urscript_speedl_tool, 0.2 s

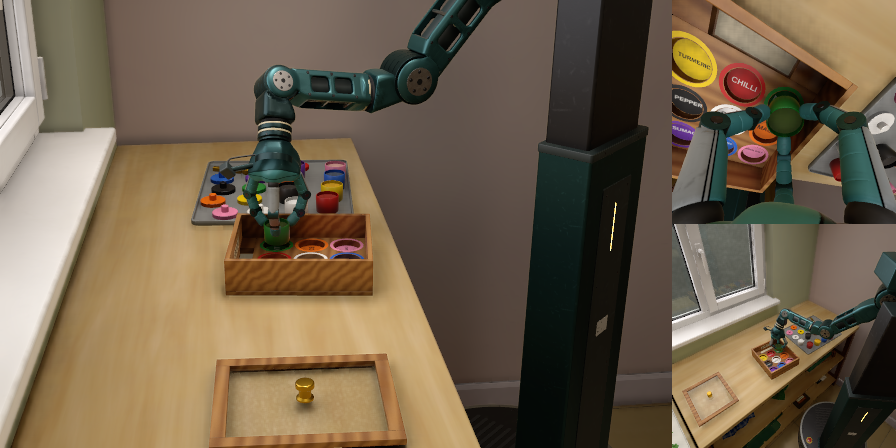R -108 644 1607, 0 100 8, 2 -8 100, 40, tips 0 -27 152, 25 15 152, -25 14 152. Base. Camera 710, 0 37 93, 100 0 0

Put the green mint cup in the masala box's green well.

speedl(in_tool([-0.002, 0.000, 0.047, 0.00, 0.00, 0.00]), a=5)
rq_move(212)
set_thumb([0.000, 0.000, 0.000])
set_index([0.000, 0.000, 0.000])
set_middle([0.000, 0.000, 0.000])
set_base([0.000, 0.000, 0.00])
